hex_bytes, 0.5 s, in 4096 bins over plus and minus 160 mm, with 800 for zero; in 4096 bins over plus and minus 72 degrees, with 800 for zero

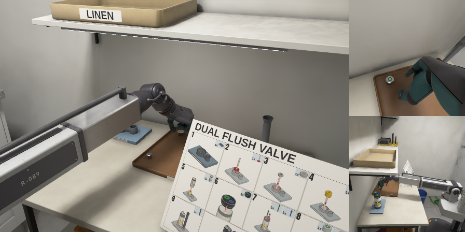R 19 601 1105, -5 95 32, 98 -1 18, 20, tips 15 20 122, 15 74 123, 6 36 87, -9 31 78, -18 32 71. Base. Camera 661, -1 44 90, 100 1 0

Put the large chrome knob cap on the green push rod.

8DC81F8DA7FA7FF80ECAD800800800800800800800800800800800800800800800800800800
